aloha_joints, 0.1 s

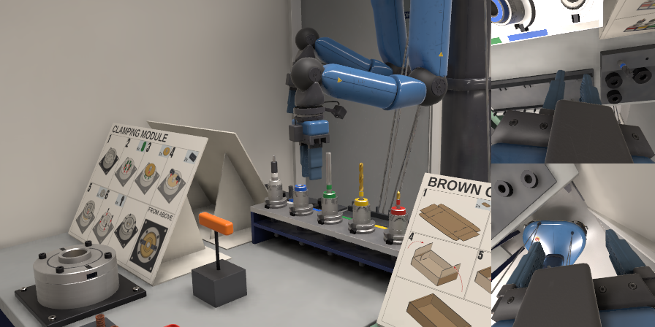R joints -8 -16 136 0 -109 -3, 347 -175 234, 18 3 -98, 20 -98 1, 94. L joints 18 -6 111 -1 -106 0, 379 315 147, -1 1 -100, 30 -95 -1, 26. Torso joints 784. Base. Camera 557 1497 427, -2 -98 -21, -100 3 -5
[0.312, -0.101, 1.934, -0.013, -1.843, -0.006, 0.28, -0.148, -0.282, 2.366, 0.003, -1.900, -0.058, 1.00, 0.784, 0.000, 0.000, 0.000]

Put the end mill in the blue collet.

[0.143, -0.090, 1.878, -0.006, -1.793, 0.000, 0.28, -0.146, -0.282, 2.366, 0.004, -1.900, -0.059, 1.00, 0.784, 0.000, 0.000, 0.000]
